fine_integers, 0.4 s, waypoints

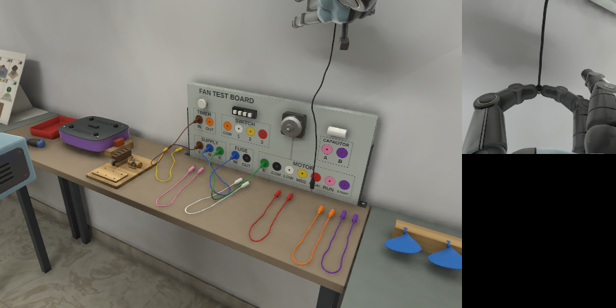R 727 -535 554, 95 19 -25, -20 98 0, 5, tips 0 -15 158, 30 90 178, 0 13 162, -30 89 178. Camera -171 -590 601, 84 29 -45, 34 -94 2
72660,-53450,55414,-1817,18116,1379,499,0,-1519,15780,3034,8982,17811,0,1310,16179,-3034,8922,17806

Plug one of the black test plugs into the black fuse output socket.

70769,-53009,55587,-1742,18118,1324,0,0,-615,15179,3034,9338,17680,0,-289,15178,-3034,9365,17682
